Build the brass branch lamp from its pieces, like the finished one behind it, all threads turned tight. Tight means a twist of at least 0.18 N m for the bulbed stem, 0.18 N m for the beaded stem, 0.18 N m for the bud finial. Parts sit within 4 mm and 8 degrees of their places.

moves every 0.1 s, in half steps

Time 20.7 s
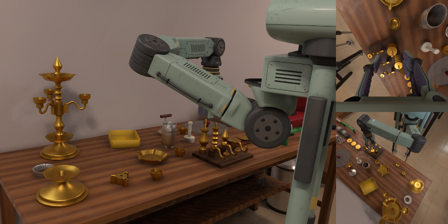C514 R543574543500600500471500596055e488519471

hold
R500518500
R500536500
R500544500
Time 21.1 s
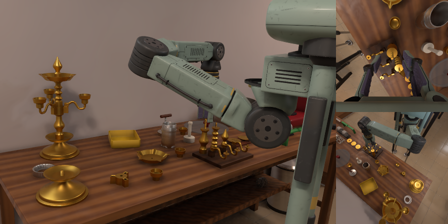C514 R542579544500600500471500596055e488520471

R498546500
R500548500
R500548500
R500536500
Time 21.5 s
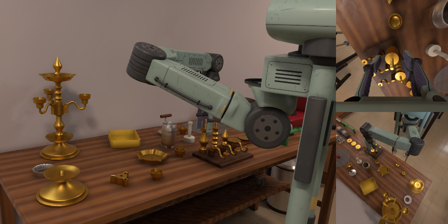C514 R542589544500600500471500596055e487524472

R500524500
R500512500
hold
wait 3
R500500500500498500464
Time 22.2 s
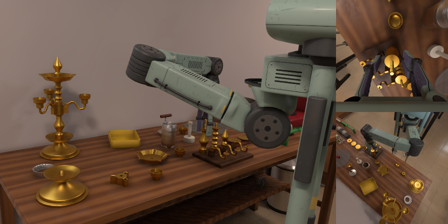C514 R542591544500600500471500596055e486525473

Re498508502
hold
hold
hold
